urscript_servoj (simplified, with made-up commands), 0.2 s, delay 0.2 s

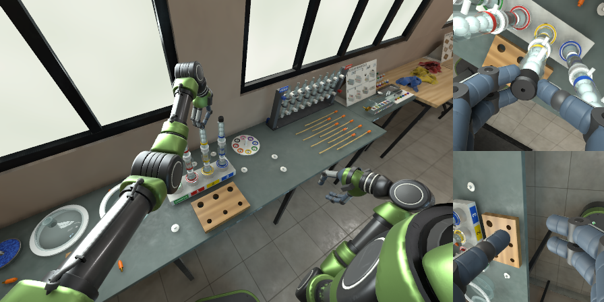R joints 59 4 134 67 -105 137, 389 -432 1107, 36 17 -92, -84 -37 -40, 34, tips 0 -26 145, 12 25 147, -12 25 146. L joints -19 65 49 13 -86 157, 750 -30 1175, -13 12 -98, 70 -69 -17, 13, tips 0 14 142, 12 -16 146, -12 -15 146. Torso joints 686. Base. Camera 112 -17 1691, 66 -12 -74, -18 -98 0
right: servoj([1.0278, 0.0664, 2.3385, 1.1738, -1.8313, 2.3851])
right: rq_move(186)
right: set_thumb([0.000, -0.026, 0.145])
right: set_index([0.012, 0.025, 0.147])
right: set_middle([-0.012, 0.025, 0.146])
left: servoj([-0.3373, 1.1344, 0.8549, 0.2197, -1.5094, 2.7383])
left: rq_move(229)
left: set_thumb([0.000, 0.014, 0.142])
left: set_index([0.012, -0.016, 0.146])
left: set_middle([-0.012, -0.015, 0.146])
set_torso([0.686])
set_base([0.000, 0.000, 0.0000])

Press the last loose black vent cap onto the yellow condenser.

right: servoj([1.0304, 0.0659, 2.3404, 1.1760, -1.8327, 2.3854])
left: servoj([-0.3368, 1.1278, 0.8620, 0.2205, -1.5116, 2.7386])
left: rq_move(255)
left: set_thumb([0.000, -0.015, 0.125])
left: set_index([0.012, 0.013, 0.133])
left: set_middle([-0.012, 0.011, 0.133])
set_base([0.000, 0.000, 0.0002])
